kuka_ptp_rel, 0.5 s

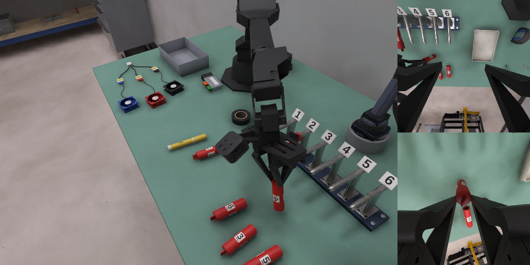R joints 57 36 61 8 68 55, 354 27 101, 3 29 -96, 1 96 29, 23. L joints 51 -1 76 -1 105 50, 279 204 302, 1 2 -100, 2 100 2, 66. Camera 620 271 566, -29 -68 -68, -88 47 -9

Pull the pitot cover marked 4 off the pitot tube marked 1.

R: PTP_REL {A1 -7.27, A2 0.15, A3 -1.42, A4 6.83, A5 19.68, A6 -7.11}
R: GRIP(12.6)
